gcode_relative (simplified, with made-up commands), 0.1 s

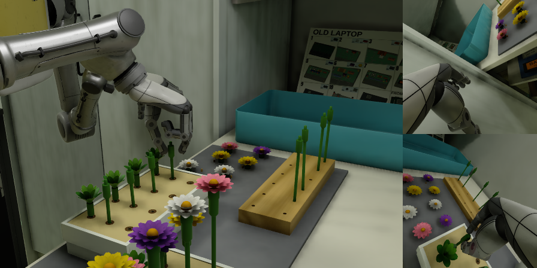R 546 -217 136, 4 2 -100, 97 23 4, 9, tips 16 33 134, 17 69 136, 7 47 77, -10 43 71. L 396 206 72, 11 37 -92, -95 -24 -21, 104, tips 9 10 133, 25 -112 135, 6 -113 135, -11 -113 131. Base. Camera 769 -1013 459, -19 92 -34, 98 20 -1

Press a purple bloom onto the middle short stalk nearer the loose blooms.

T1 G91 G1 X-0.1 Y0.2 Z0.5
T1 M100 (middle) 0.2 -0.1 1.2
